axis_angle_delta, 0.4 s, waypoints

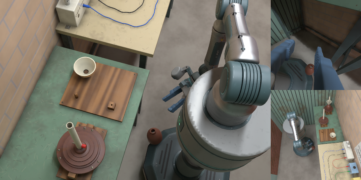R 230 -178 634, 66 51 -55, 48 -85 -21, 57. Camera 270 490 2063, 8 -43 -90, -97 -24 3

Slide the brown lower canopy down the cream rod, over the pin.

position: 0.1 0.0 -10.3
